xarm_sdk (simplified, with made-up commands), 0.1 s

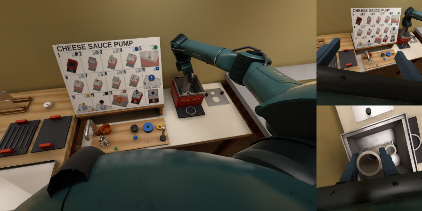R 550 -430 144, -13 -35 -93, -94 35 -1, 39. L 292 295 532, 72 -56 -40, -63 -78 -6, 110. Base. Head -25 52. Camera 97 -32 642, 56 -26 -79, -42 -91 0
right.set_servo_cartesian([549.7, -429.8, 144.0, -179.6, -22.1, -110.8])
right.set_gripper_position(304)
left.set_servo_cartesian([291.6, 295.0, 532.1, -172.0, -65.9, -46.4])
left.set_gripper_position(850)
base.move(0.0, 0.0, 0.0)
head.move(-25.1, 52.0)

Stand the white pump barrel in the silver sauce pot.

right.set_servo_cartesian([549.0, -428.9, 142.0, -179.6, -22.3, -110.8])
right.set_gripper_position(231)
left.set_servo_cartesian([291.5, 295.1, 532.1, -172.0, -65.9, -46.4])
